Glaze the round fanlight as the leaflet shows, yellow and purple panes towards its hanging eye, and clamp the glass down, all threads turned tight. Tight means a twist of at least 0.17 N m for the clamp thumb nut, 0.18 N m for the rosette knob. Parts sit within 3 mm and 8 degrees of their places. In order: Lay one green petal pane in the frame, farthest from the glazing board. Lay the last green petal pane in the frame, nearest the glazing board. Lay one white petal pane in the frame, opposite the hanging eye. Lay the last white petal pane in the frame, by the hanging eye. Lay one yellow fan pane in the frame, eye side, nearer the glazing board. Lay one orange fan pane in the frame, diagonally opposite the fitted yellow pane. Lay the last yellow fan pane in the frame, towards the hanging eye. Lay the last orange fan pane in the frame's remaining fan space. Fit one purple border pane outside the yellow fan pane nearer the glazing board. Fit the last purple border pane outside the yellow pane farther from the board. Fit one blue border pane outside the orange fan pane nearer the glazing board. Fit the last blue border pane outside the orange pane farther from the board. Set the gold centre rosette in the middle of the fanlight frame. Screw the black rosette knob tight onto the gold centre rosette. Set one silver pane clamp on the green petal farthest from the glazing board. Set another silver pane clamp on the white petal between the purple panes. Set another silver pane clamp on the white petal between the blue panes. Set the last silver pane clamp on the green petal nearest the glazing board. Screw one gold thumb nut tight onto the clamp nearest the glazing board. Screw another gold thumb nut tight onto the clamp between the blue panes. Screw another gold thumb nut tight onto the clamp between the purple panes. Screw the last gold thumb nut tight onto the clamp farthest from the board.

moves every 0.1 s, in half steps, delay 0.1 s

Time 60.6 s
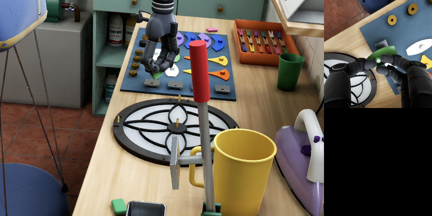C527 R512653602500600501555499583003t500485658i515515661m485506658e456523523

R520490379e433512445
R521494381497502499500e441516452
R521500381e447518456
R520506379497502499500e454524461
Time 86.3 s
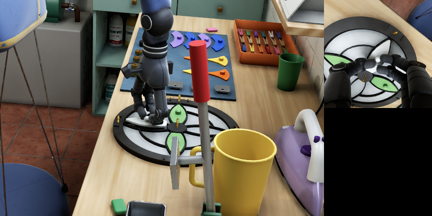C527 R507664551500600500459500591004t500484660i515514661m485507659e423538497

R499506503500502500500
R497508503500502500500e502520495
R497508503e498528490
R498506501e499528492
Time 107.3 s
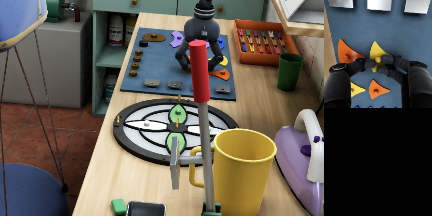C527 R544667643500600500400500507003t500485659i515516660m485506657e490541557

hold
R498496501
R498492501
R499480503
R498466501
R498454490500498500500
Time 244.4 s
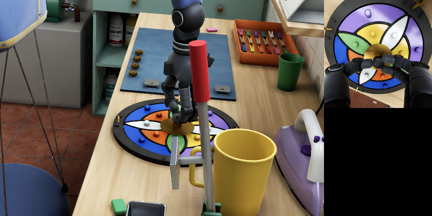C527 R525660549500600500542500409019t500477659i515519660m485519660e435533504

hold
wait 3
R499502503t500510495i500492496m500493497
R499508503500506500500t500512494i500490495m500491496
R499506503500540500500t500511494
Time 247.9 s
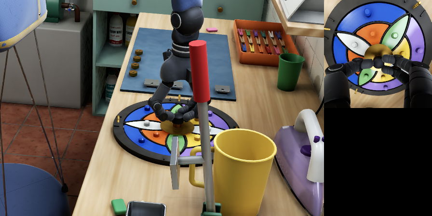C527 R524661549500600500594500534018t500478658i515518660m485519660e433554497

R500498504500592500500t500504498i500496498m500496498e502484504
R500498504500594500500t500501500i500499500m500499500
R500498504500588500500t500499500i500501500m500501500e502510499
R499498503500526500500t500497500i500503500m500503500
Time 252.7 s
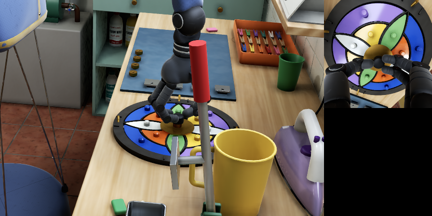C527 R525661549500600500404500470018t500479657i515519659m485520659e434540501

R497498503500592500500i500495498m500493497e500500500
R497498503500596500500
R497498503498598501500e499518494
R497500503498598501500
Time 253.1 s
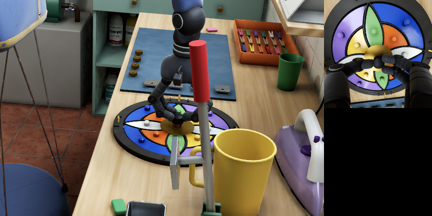C527 R525661549500600501408500538018t500479657i515519659m485520659e434541501

R497500503498598501500e500516496
R497498503500598500500
R498498505499598498500
R498500505498598501500e503518497
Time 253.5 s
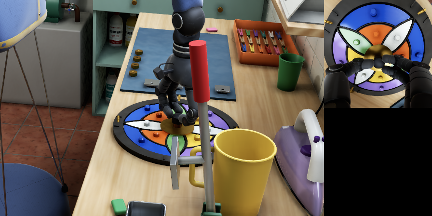C527 R525661548500600500456500590018t500479657i515519659m485520660e433544500

R498500505498600501500t500508497
R500498504500600500500e501516497
R500498504500600500500
R500500504500596500500
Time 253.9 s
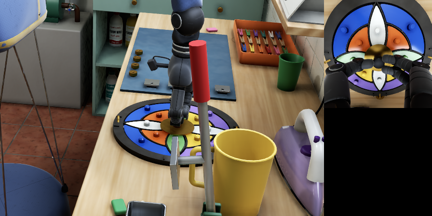C527 R524661549500600500526500597018t500479658i515519659m485520659e433547499

R502500504498598501500e503516497
R502500504498598501500
R502500504500598500500e498512496
R501500502500598500500
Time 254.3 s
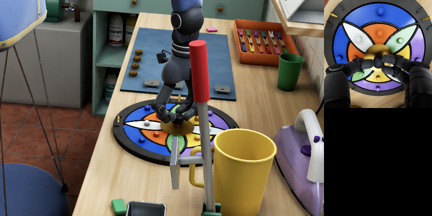C527 R524661549500600500583500556018t500479658i515519659m485520659e433550498

R501500502498598501500
R501500502498598501500t500505498i500497499m500496498e504516498
R501500502500598500500t500501500i500499500m500499500
R501500502500598500500t500499500i500501500m500501500e498514496
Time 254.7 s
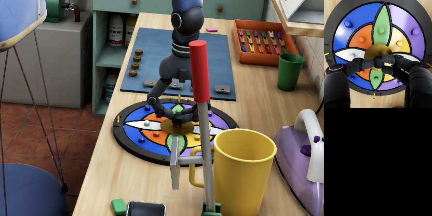C527 R524661549500600500599500488018t500478658i515519659m485520659e433552498

R500500500500570500500t500498500i500503500m500503500
R500498500499532498500t500497500i500504500m500504500
hold
hold
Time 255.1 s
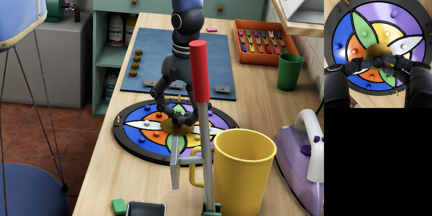C527 R524661549500600500582500442023t500476658i515521659m485522660e433554497

R499498503500460500500t500499500
R499498503500420500500e503494503
R498496501500404500500
R498494501500402500500e502488504
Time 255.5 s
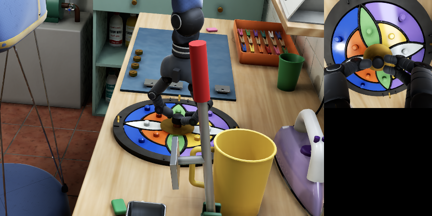C527 R524662549500600500594500467027t500474658i515523659m485524660e433553497

R499498503500402500500
R499498503500402500500i500501500
R499496503500402500500e501490502
R499496503500402500500
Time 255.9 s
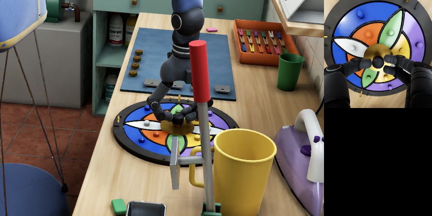C527 R524662549500600500593500537027t500474658i515523659m485524660e433551498

R499496503500404500500e501490502
R499496503500404500500
R499496503500402500500t500500501i500501501e502488504
R499498503500402500500
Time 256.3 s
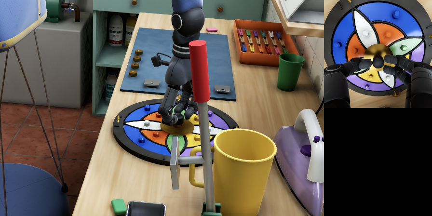C527 R525661549500600500546500589027t500474658i515524659m485524660e433548499

R498496501500402500500e502488504
R498496501500404500500
R499496503502404499500e502488504
R499498503500402500500
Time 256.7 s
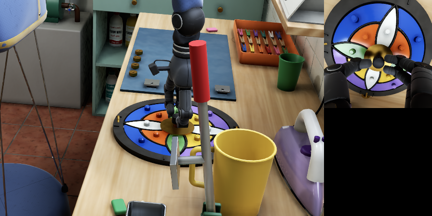C527 R525661549500600500476500597028t500474659i515524660m485524660e434545500

R499496503499404498500
R497496503500404500500e502488504
R497496503500404500500
R500496504502402499500e502486505
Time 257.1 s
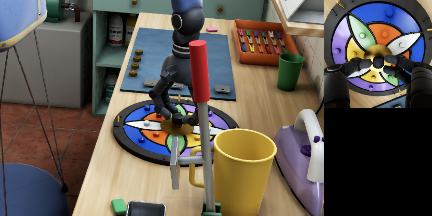C527 R524661549500600500418500557028t500474659i515524660m485524660e434542500

R499498503502404499500
R499496503500402500500
R496498502500404500500e506486508
R499498503500402500500
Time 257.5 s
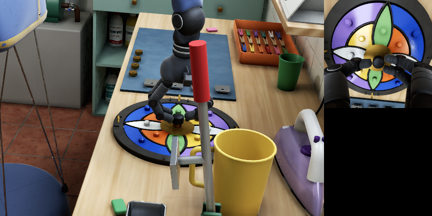C527 R525661549500600500401500489028t500474659i515524660m485524660e434539502

R499496503501402497500
R499494503501402497500e501484506
R496496502500404500500
R499496503500404500500t500502499i500499499m500499500
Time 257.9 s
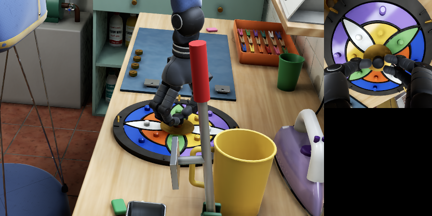C527 R525661549500600500433500426028t500474659i515524660m485524660e434535503

R499498503500402500500t500504498i500497499m500498499e506486508
R498498501500404500500t500502499i500499499m500499500
R496496502500402500500t500505498i500496499m500496499
R496496502500402500500t500509496i500493497m500493497e504482509
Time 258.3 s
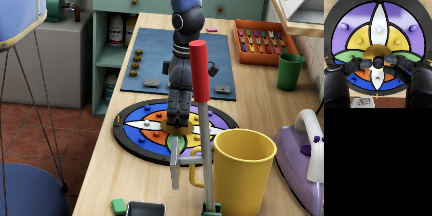C527 R525662549500600500498500400025t500476658i515523659m485523659e436531505

R498496501502444499500t500513494i500490496m500490496e501510497
R498496501500522500500e494540481
R499498498500576500500t500512495i500492497m500490496
R500498500500594500500
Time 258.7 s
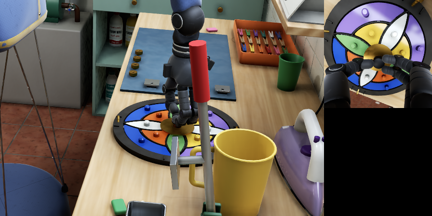C527 R524661549500600500532500405018t500479657i515519658m485520659e435532505

R498498501500598500500i500492497e498524490
R498498501498602501500
R498500501498602501500t500511495m500491496
R497500499500598500500t500510495i500493497e496522491
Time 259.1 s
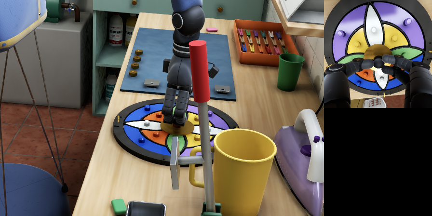C527 R525661549500600500463500407018t500479657i515519659m485520659e435537503

R496500500500600500500m500492496
R496500500500600500500
R496500502500598500500t500509496i500494497e499520494
R496500502498596501500e502504499
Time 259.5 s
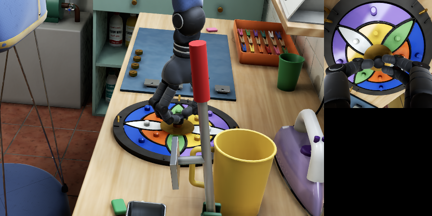C527 R525661549500600500411500454018t500479657i515519659m485520659e434541501

R496500502498594501500
R496500502500594500500e501514497
R496500502500596500500
R496500502498600501500
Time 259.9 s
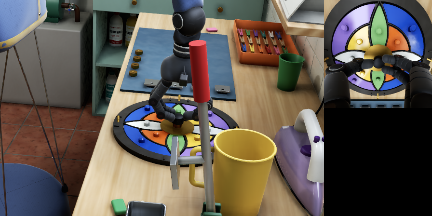C527 R525661549500600500402500520018t500479657i515519659m485520659e434541501

R497500503498600501500e499520494
R497500503499600498500
R497500503499600498500e498518495
R497500503500598500500
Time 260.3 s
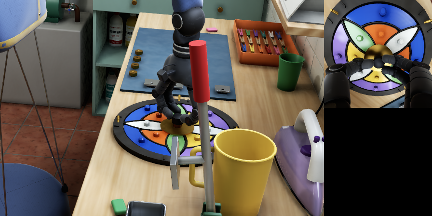C527 R525661549500600500440500580018t500479657i515519659m485520659e433545499

R497500503498600501500
R498500505498600501500e503518497
R500500504500598500500
R500500504500598500500e504516498
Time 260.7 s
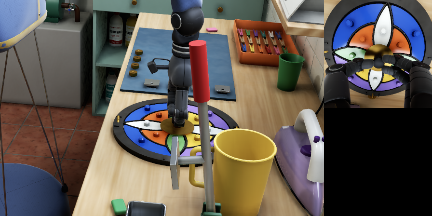C527 R524661549500600500508500600018t500479657i515519659m485520659e433548499

R500500504500600500500
R500500504500600500500e501514497
R502500504500598500500
R502500504500600500500
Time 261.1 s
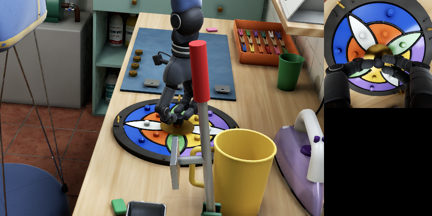C527 R524661549500600500571500570018t500479657i515519659m485520659e433550498

R501498502500600500500e498516496
R501498502498600501500
R501500502498600501500t500506498i500496499m500495498
R501500502500600500500t500501500i500499500m500499500e498514496
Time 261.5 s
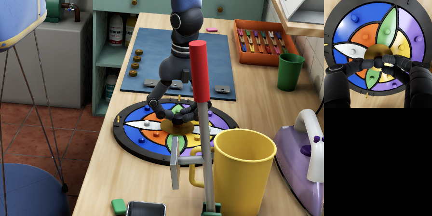C527 R524661549500600500600500506018t500479657i515519659m485520659e433553497

R501500502500598500500t500499500i500501500m500501500
R500500500500544500500t500498500i500503500m500503500
R500500500500466500500t500497500i500504500m500503500
R500498500500418500500t500498500i500503500m500503500e501492502
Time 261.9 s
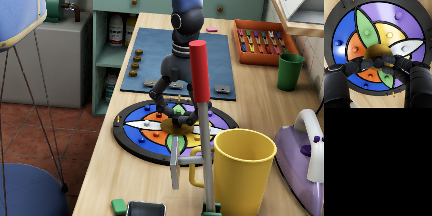C527 R524661549500600500587500452021t500477658i515520659m485521659e433555497

R498496501500404500500
R498496501500402500500e501492502
R499496503502402499500
R499496503502402499500e498490501
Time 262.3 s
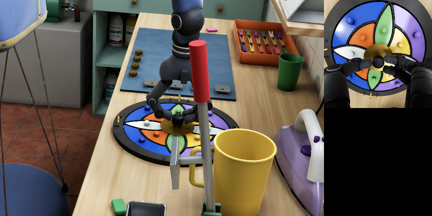C527 R524662549500600500599500514026t500475658i515522659m485524659e433553498

R499498503500404500500
R499496503499402498500e502488504
R499496503500402500500
R499496503500402500500
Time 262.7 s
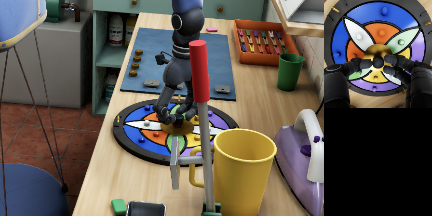C527 R524662549500600500565500576026t500475658i515523659m485524659e433550498

R499498503500402500500i500501500e501490502
R499498503500404500500
R499496503500402500500
R499496503500402500500e502490504
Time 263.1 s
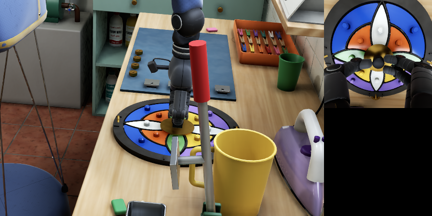C527 R525662549500600500499500600026t500475658i515523659m485524659e433547499

R498496501500404500500
R499496503500404500500e502486504
R499498503500404500500
R499496503502402499500e502488504
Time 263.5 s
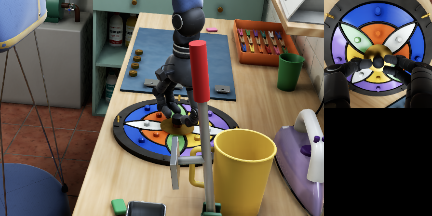C527 R525662549500600500433500574026t500475658i515523659m485524659e434545500

R499498503502402499500
R499496503499402498500e500486504
R497496503499404498500t500500501i500501501
R497496503500404500500m500501501
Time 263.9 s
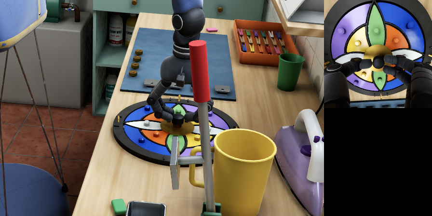C527 R525662549500600500401500511026t500475658i515523659m485524659e434541501

R499496503500402500500e505486506
R499498503500404500500
R497496503500402500500e502484505
R496496502502402499500
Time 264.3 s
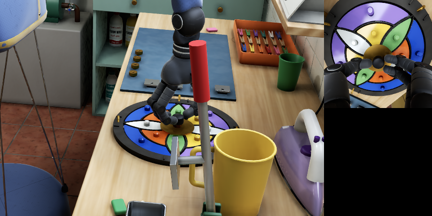C527 R525662549500600500417500443027t500474659i515524660m485524660e435538502

R498494501502402499500t500501500m500499500e501484506
R498498501500404500500t500503499i500498499m500498499
R499496503500404500500t500504498i500497499m500497498
R497496503500404500500t500507497i500494498m500494498e503484507
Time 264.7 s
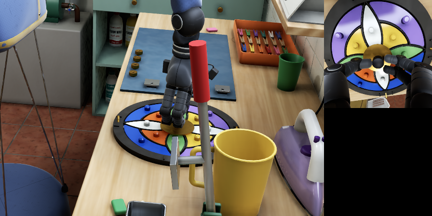C527 R525662549500600500475500403026t500475659i515524660m485524660e435534504

R496498502500402500500t500511495i500492497m500491497
R498498501500414500500t500512494i500491496m500491496
R497498499500450500500t500512495i500492497m500491497
Ri500492497m500491496
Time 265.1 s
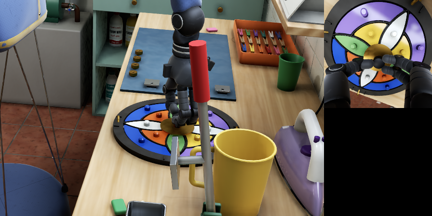C527 R524661549500600500543500410018t500479657i515519658m485520659e436530506

R500498500t500512495
hold
R500498500502514499500t500511495m500492496
R500498500500550500500t500510495i500493497e497512493
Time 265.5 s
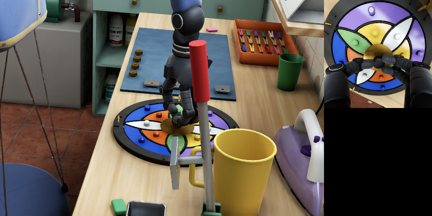C527 R524661549500600500549500413018t500479657i515519659m485520659e436530506

R499498498500582500500
R500498500500596500500t500510496m500492497e498522490
R497498499500600500500t500509496i500494497
R497500499498602501500
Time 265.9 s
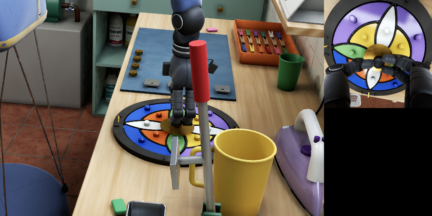C527 R525661549500600500503500400018t500479657i515519659m485520659e435532504

R497500499498600501500m500493496e498524490
R498500501498600501500
R498500501500600500500e499522492
R496500500500602500500t500508496
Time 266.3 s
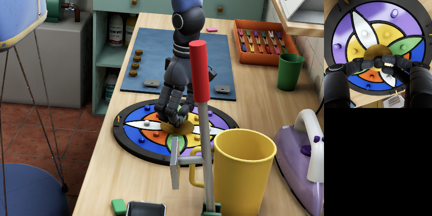C527 R525661549500600500436500423018t500479657i515519659m485520659e435536503

R496498500498602501500
R496498500498600501500e499524492
R496498502500600500500
R496498502500600500500e497518493
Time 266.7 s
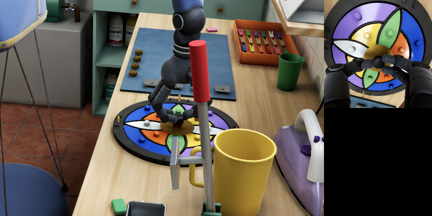C527 R525661549500600500401500484018t500479657i515519659m485520659e434540501

R496498502498600501500
R496498502498600501500
R497498503500600500500e497520493
R497498503500600500500
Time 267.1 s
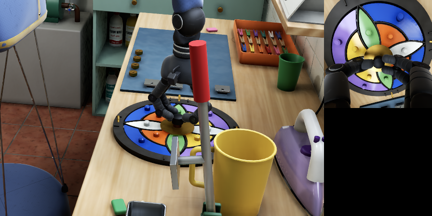C527 R525661549500600500416500554018t500479657i515519659m485520659e434544500

R497498503498598501500
R497498503498598501500e504516498
R497498503500600500500
R498498505500600500500
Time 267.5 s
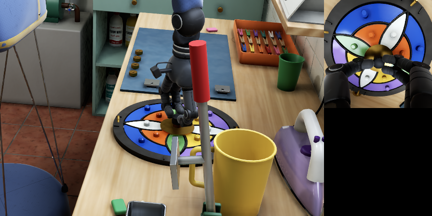C527 R524662549500600500472500596018t500479657i515519659m485520659e434547499

R499498503500596500500e501516497
R500498504498598501500
R500498504498598501500
R500498504500600500500e501514497
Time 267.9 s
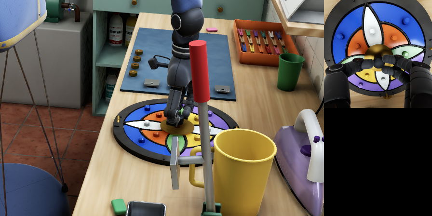C527 R524662549500600500542500591018t500479657i515519659m485520659e433549498

R502498504500598500500
R501498502500596500500
R501498502500598500500e498516496
R501498502498598501500
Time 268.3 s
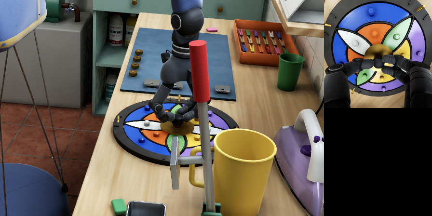C527 R524662549500600500592500540018t500479657i515519659m485520659e433552497

R501498502498598501500t500506498i500496498m500495498
R501498502499600498500t500501500i500499500m500499500e502514499
R501498502499598498500t500499500i500501500m500501500
R500498500500542500500t500498500i500503500m500503500
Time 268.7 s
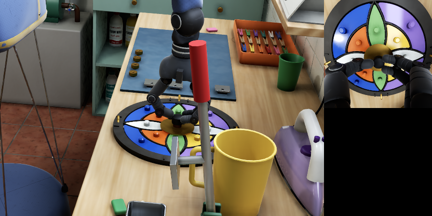C527 R524662549500600500596500471018t500478657i515519659m485520659e433554497

R500500500500464500500t500498500i500504500m500503500
R500498500500416500500t500498500i500503500e501492502
R498498501500404500500
R498496501500402500500e501492502
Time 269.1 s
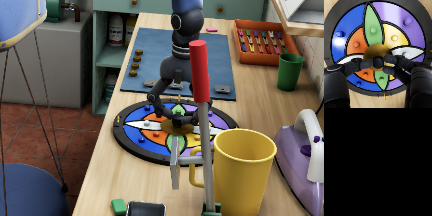C527 R524662549500600500598500479025t500475658i515522659m485522659e433554497

R499496503500404500500t500500499
R499496503500404500500e502486504
R499498503500404500500
R499496503500402500500
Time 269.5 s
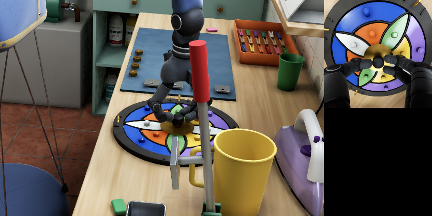C527 R524662549500600500587500549025t500475657i515523659m485523659e433552498

R499496503500402500500e501492502
R499496503500404500500
R499496503500404500500t500500501e501490502
R499498503500404500500i500501500m500501500
